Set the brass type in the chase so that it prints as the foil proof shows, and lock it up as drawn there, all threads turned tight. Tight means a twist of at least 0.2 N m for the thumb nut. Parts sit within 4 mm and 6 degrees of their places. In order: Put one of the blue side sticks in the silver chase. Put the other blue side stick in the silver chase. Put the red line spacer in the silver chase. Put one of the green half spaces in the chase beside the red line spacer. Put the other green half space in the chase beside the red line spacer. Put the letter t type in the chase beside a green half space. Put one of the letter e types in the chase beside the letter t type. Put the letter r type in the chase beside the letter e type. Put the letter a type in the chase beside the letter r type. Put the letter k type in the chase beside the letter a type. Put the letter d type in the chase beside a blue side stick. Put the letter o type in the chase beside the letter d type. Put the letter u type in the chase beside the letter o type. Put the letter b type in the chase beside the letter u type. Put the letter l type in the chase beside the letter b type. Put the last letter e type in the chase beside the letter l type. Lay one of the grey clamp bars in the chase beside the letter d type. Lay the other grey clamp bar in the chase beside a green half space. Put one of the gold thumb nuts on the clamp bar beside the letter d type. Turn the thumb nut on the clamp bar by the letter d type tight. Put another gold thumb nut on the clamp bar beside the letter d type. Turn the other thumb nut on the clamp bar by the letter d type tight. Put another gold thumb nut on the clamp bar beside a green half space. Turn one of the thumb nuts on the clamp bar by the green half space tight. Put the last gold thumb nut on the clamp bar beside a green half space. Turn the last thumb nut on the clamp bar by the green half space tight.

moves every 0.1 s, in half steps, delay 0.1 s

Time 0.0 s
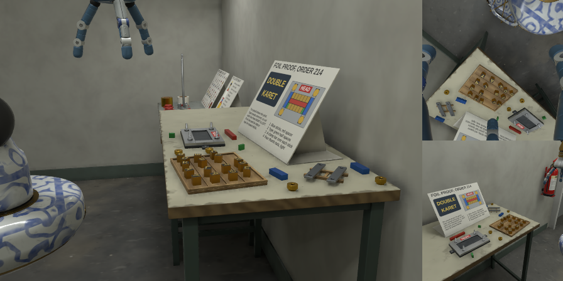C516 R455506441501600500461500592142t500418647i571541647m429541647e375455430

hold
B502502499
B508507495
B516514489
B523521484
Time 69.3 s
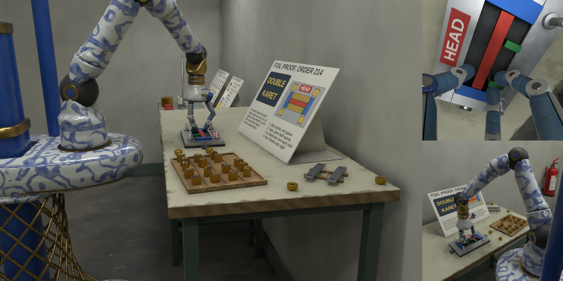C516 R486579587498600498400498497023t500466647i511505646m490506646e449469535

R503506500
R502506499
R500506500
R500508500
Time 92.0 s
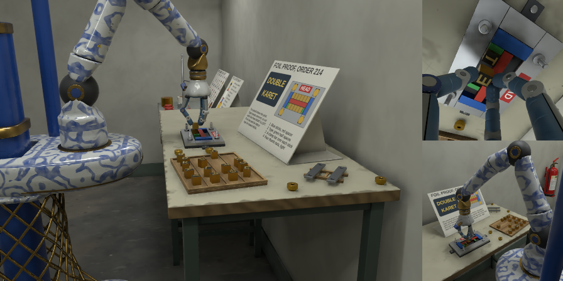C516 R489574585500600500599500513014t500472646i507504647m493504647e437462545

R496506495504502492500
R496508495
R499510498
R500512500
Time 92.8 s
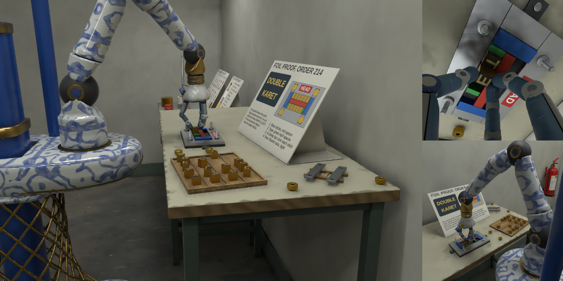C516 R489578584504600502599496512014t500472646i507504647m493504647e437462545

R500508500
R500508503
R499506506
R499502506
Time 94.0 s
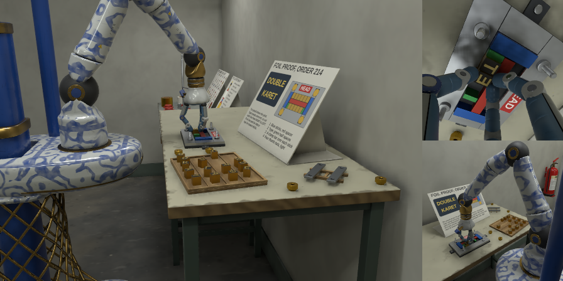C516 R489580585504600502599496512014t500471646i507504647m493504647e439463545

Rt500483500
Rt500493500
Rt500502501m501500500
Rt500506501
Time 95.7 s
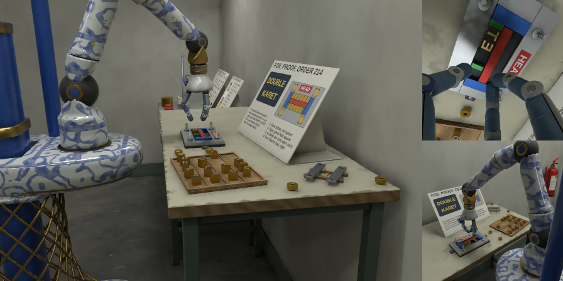C516 R493567573504600502600496500020t500463647i507504647m493504647e431459539

R536500396500542503500
R535500398500546503500
R538500398498548501500
R538500398498550501500
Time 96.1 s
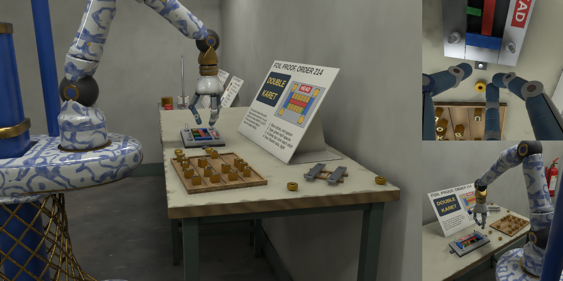C516 R501567551502600502595499469020t500463647i507504647m493504647e434460533

R535500400498550501500
R535500400498548501500
R536498399498546501500
R538500398498546501500
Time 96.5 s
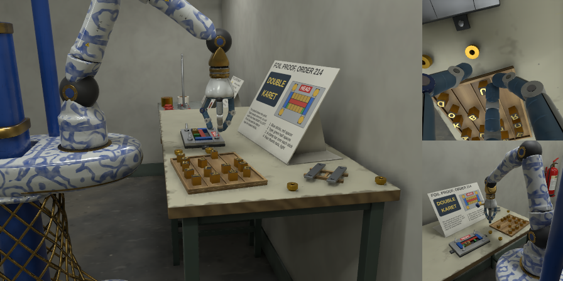C516 R508567532501600501581500441020t500463647i507504647m493504647e437462530

R538500398498544501500
R536502396498540501500
R535506400499534498500
R528520421499524498500
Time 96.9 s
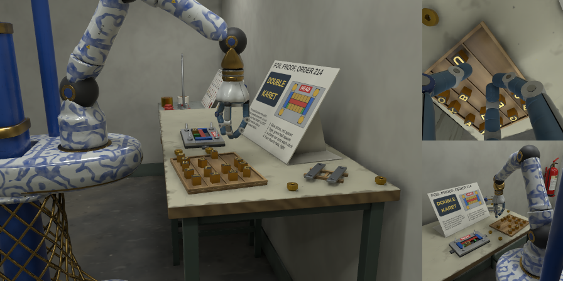C516 R516568507500600501555501417020t500463647i507504647m493504647e446468521

R520534444497514500500
R511536471497506500500
R504530489
R502516499
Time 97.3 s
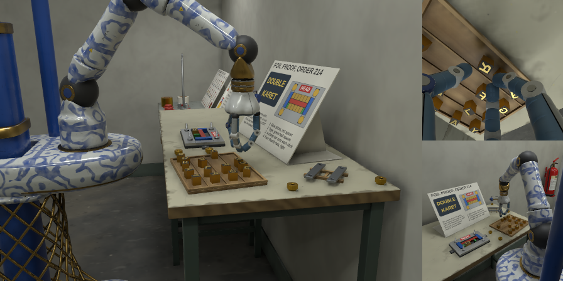C516 R520574497500600500547500412020t500463647i507504647m493504647e452473518

hold
R498502501
R498500501
hold
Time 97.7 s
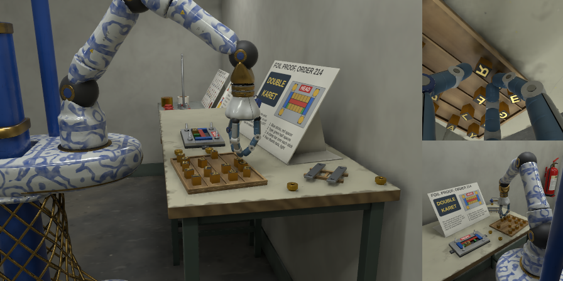C516 R520576497500600500547500412020t500463647i507504647m493504647e452473518

R500504500500502500500
R498508501
R497510502502502499500
R497510502e500502490
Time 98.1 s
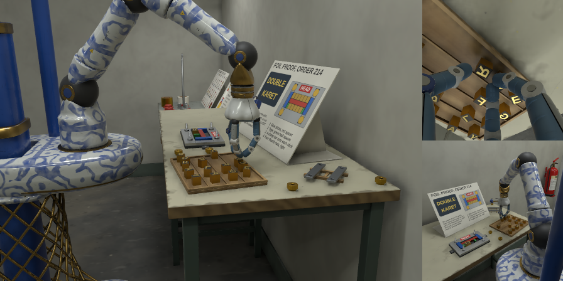C516 R520576497500600500546500411020t500463647i507504647m493504647e452473518

R498510501
R500512500
R498508501
R498504501
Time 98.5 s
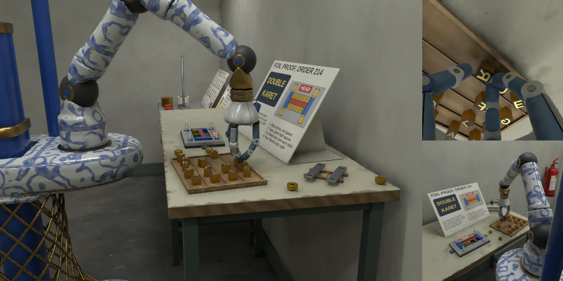C516 R519579497500600500546500411020t500463647i507504647m493504647e452474517

R497500502
R496500508
R496500511
R496500508
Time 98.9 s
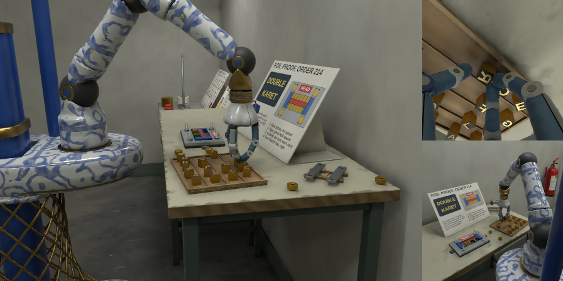C516 R519579498501600500546500411020t500463647i507504647m493504647e452473517

R498500504501500502500
hold
hold
hold
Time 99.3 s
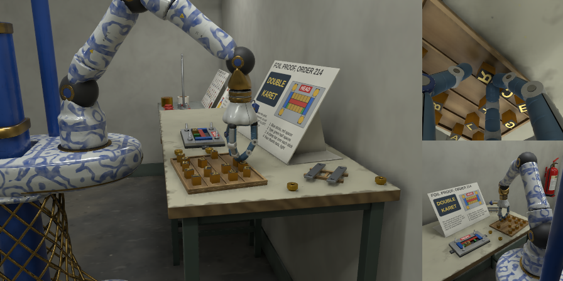C516 R518579499500600501546501411020t500463647i507504647m493504647e452473517

R500500497500502500500
R502502493
R504504495
R503504498
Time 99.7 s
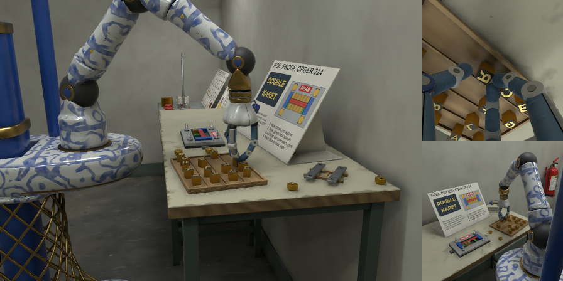C516 R519580498500600501545501411020t500463647i507504647m493504647e453474517

R502506499
R500508500
R500508500
hold
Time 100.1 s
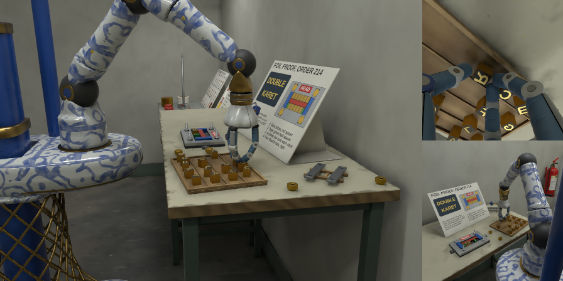C516 R519581498500600501545501411020t500463647i507504647m493504647e453475517

hold
Rt500503500
Rt500509500
hold
hold
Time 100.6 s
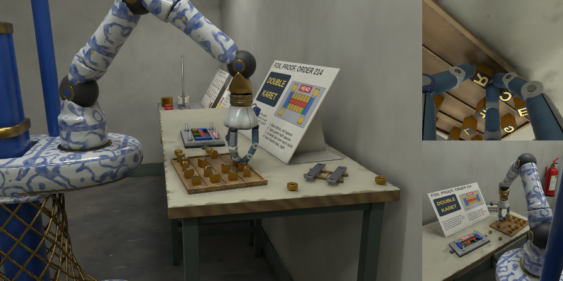C516 R519582498500600501545501411018t500466647i507504647m493504647e453475517

Rt500506499
Rt500507498i500499499
Rt500509497
Rt500509497m501499499
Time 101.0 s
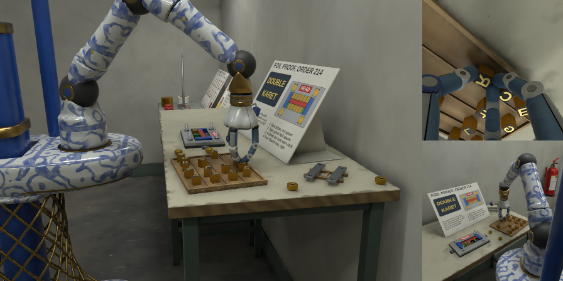C516 R519582498500600501545501411015t500471647i507505647m493505647e453475517

Rt500509497i499497499m501497498
Ri498495498m501495497
Rt500507497i497493497m501494496
Rt500506497i496491497m501492497
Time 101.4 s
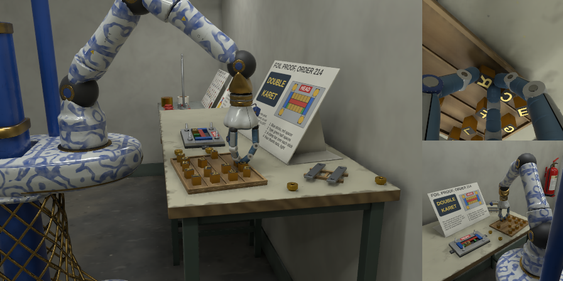C516 R519582498500600501545501411014t500473646i507506647m493506646e453475517

hold
R500496500
R498480501
R498460504
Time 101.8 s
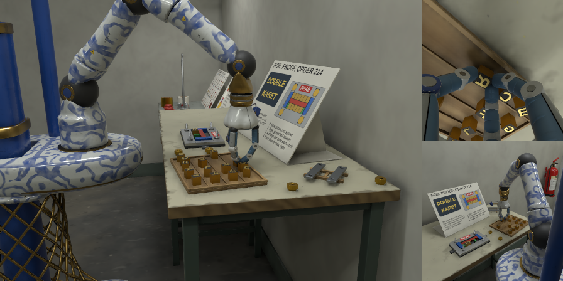C516 R519582498500600501545501411014t500471646i506503646m492503646e453475517

R490440523498492501500
R482430549498484501500
R471448578500472500500
R463478599500462500500
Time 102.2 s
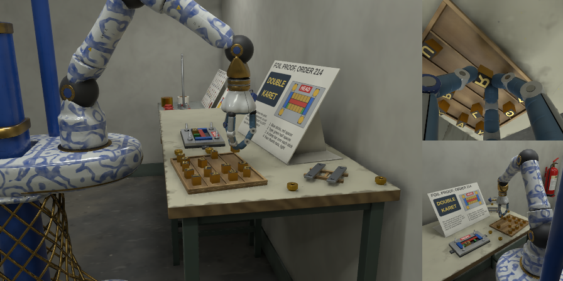C516 R517570503500600500550500413014t500471646i506503646m492503646e447469521

R460494609501454502500
R460498609501450502500
R460500606501446502500
R462500605501444502500
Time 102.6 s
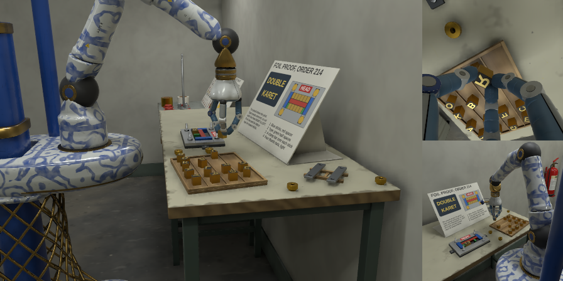C516 R508567528500600500578499437014t500471646i506503646m492503646e437462530

R462498605501444502500
R462500605501444502500
R462500605501446502500
R460500606501448502500
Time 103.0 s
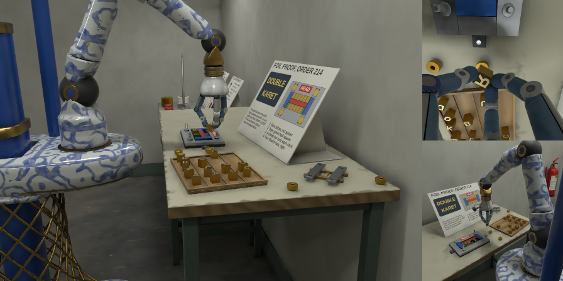C516 R500568550500600499596500474014t500471646i506503646m492503646e433460535

R459500607501452502500
R460502606501458502500
R468512590500470500500
R475522572502480499500e518508514
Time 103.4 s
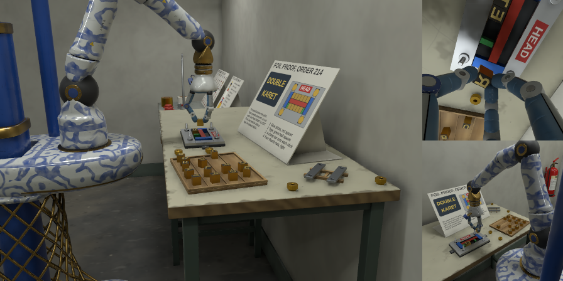C516 R492568572500600499600500507014t500471646i506503646m492503646e433460541

R484528542503490500500e520510507
R493526518
R498516504
hold
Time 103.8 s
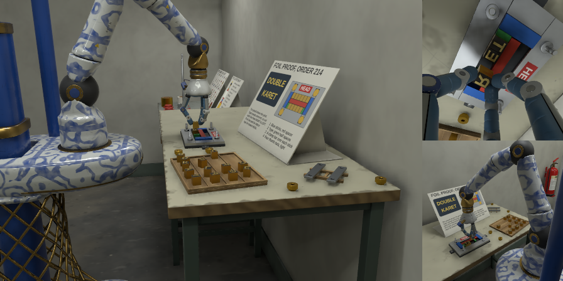C516 R489574580500600500599500513014t500470646i506503646m492503646e437462542

hold
hold
R500500500500498500500
R500504497504494499500
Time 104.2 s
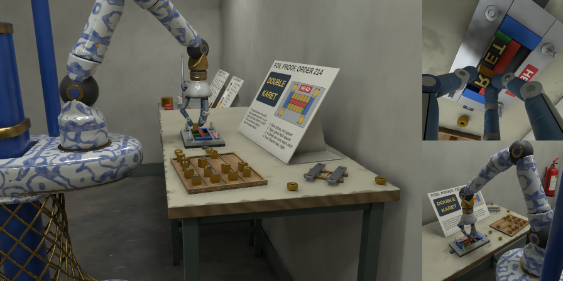C516 R489574580500600500599500513014t500470646i506503646m492503646e437462542

R501508494508492501500
R501510494508492501500
R500510497
R500510500
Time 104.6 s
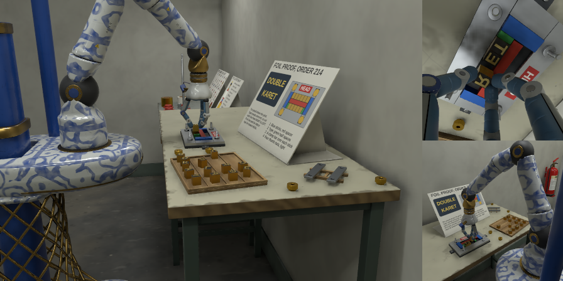C516 R489576580500600505598500518014t500470646i506503646m492503646e437462541

R500510500
R502510499
R502510499
R500508500
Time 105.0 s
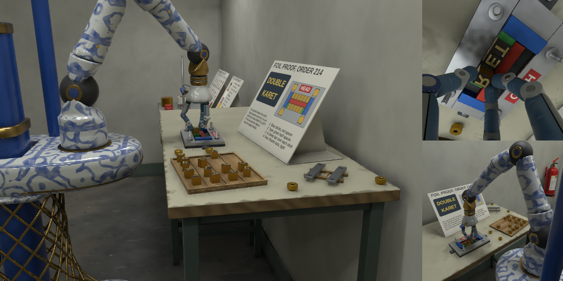C516 R490578580500600505598499518014t500470646i506503646m492503646e439463541

R500506500
R500506500
R500504497
R501502494
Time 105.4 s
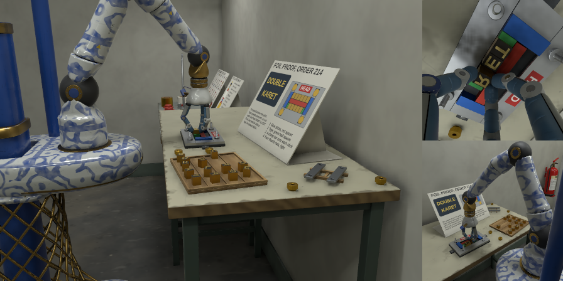C516 R490580580500600505598499518014t500470646i506503646m492503646e440463541

R500500490
R501498489
R501498489
R501500489
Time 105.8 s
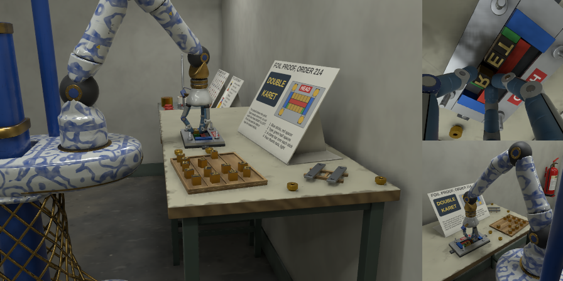C516 R490580578500600505598499518014t500470646i506503646m492503646e440463540

R501500489
R503498488
R502498486
R500500487
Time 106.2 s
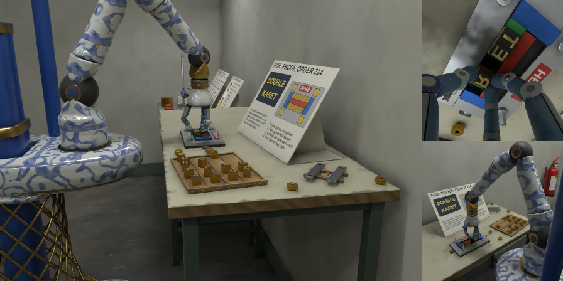C516 R490580576500600505598499518014t500470646i506503646m492503646e439463539

R501500489
R501500489
R501498489
R501498492
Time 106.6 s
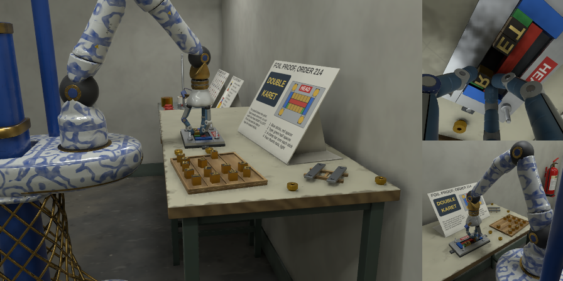C516 R491580573500600505598499518014t500470646i506503646m492503646e439463538

R501500494
hold
R500500500
R499498506
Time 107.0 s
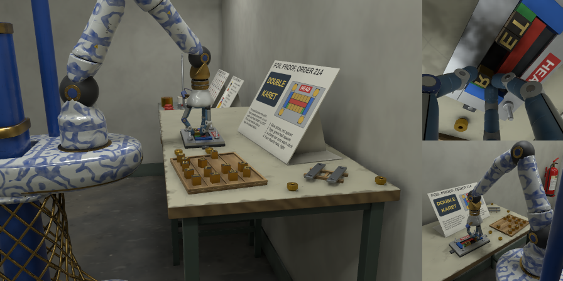C516 R491580572500600505598499518014t500470646i506503646m492503646e439463538

R497498510
R497500512
R499500511
R499500511
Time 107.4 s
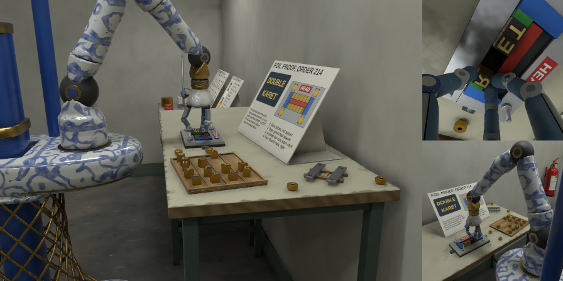C516 R490580574500600505598499518014t500470646i506503646m492503646e439463539

R499498511
R500498513
R500498513
R499500511
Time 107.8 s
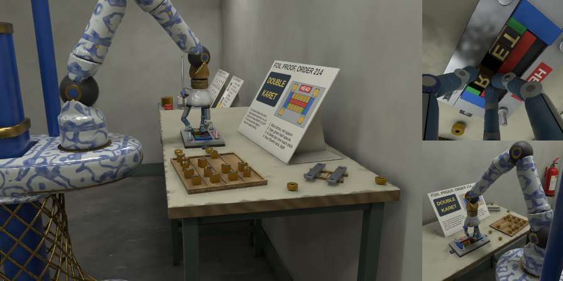C516 R490580576500600505598499518014t500470646i506503646m492503646e439463540

R497500510
R499498511
R499498511
R499500511
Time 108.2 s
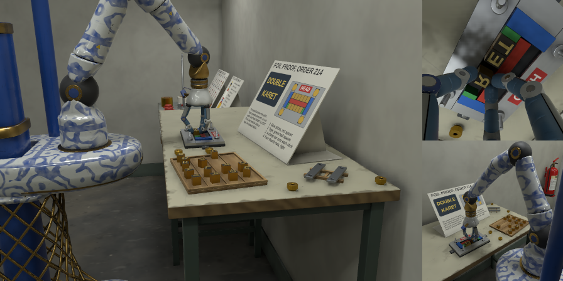C516 R490580579500600505598499518014t500470646i506503646m492503646e440463541

R499500511
R499498511
R498500507
R498500504
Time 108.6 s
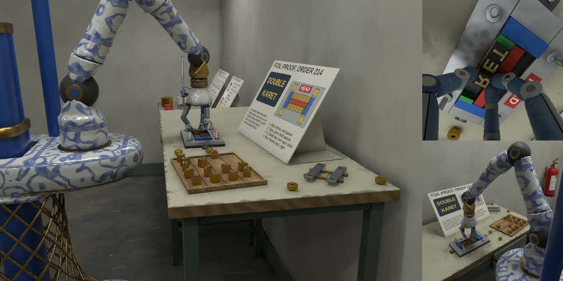C516 R490580581500600505598499518014t500470646i506503646m492503646e440464542

R501500502
hold
hold
Rt500496500i501501500m502501501
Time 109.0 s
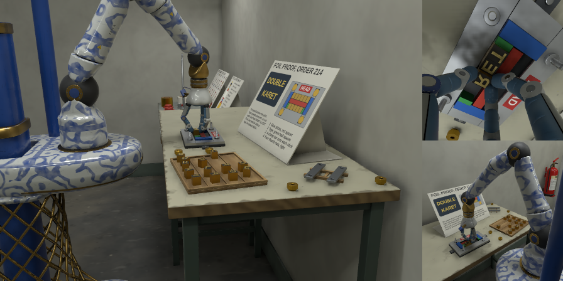C516 R490580582500600505598499518014t500470646i506503646m492503646e440464542

Rt500490500i502502500m503503501
Rt500486500m504504502
Rt500490500i501501500m503502501
Rt500499500i499500500m501500500
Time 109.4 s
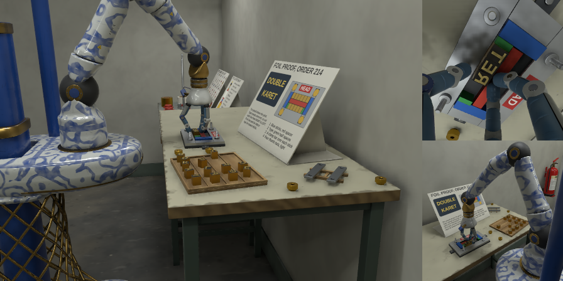C516 R490580581500600505598499518024t500458646i509505647m494505648e440464542

R500502500t500506500i498499500m499499499
Rm497498498
Rt500504500m495498498
Rm497498498
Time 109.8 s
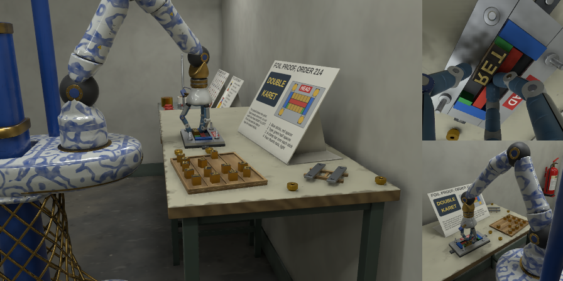C516 R490580582500600505598499518020t500463646i508504647m493504646e440464542

Ri499499499m500500501
Rm502501501
hold
Rm502501500
R502498499m502501500
R502492499t500499500
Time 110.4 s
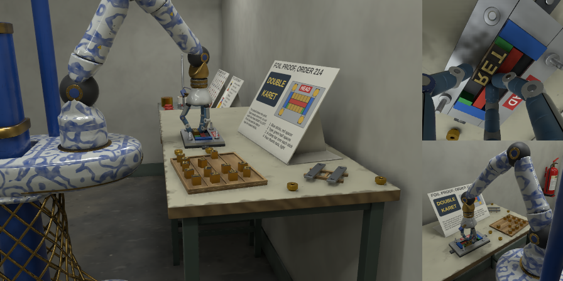C516 R490580581500600505598499518019t500464646i507504646m492504647e440464542

R502480499m501500500
R500466497
R499448476t500499500
R498442448500498500500
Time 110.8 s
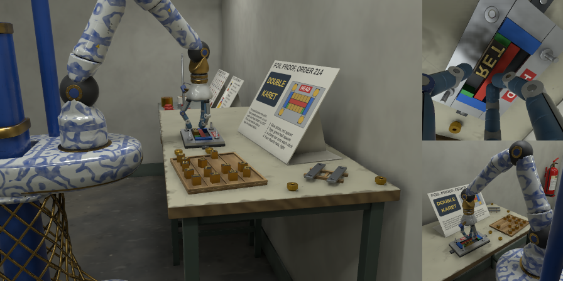C516 R490573579500600505598499518020t500463646i507503646m493504647e435461540

R500458417500494500500i500501500
R500482394498492501500
R500496384498492501500
R498500383497490500500
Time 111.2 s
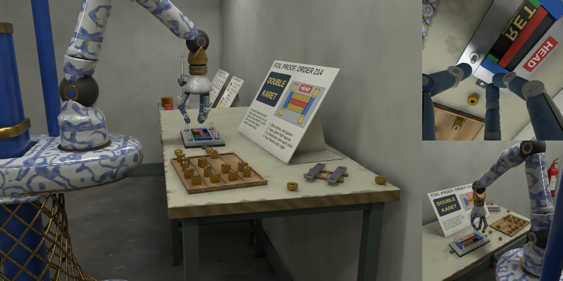C516 R490567562500600505597499522021t500462646i508504647m493504647e428458536

R498500383497490500500i499500500
R500500382496488501500
R500500382496488501500
R500500382497488500500
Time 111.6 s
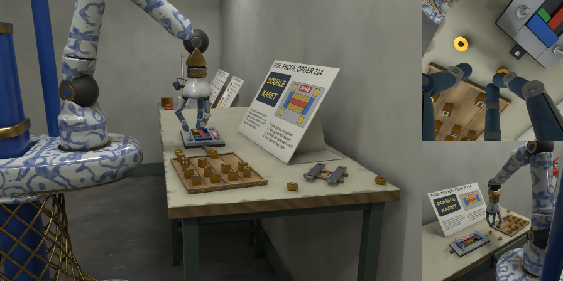C516 R489567537500600503595499530020t500462646i507504647m493504647e423457532

R498500383497488500500
R499500380496488501500
R500500382496490501500
R500500382497490500500e508508458
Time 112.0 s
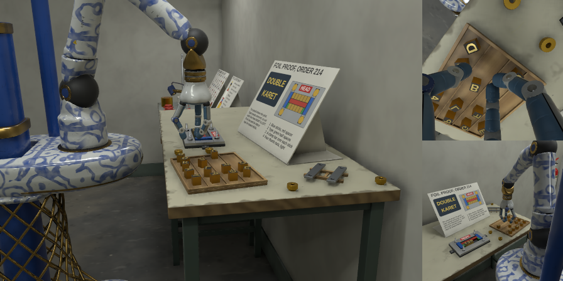C516 R489567509500600502592500539020t500462646i507504647m493504647e424458524

R498502383497492500500
R499508390497494500500
R501522416497494500500
R499536440
